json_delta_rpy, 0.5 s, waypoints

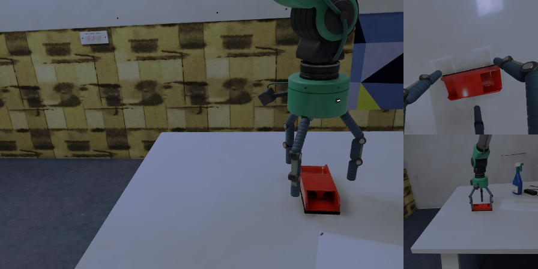R 839 -320 791, 0 0 -100, 28 96 0, 128. Camera 335 -662 1128, 55 75 -38, 79 -61 -6

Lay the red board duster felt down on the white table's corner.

{"arm": {"position": {"x": 0.1, "y": -0.3, "z": 0.3}, "rotation": {"roll": -0.1, "pitch": -0.1, "yaw": 0.0}, "grip": 0.69}}
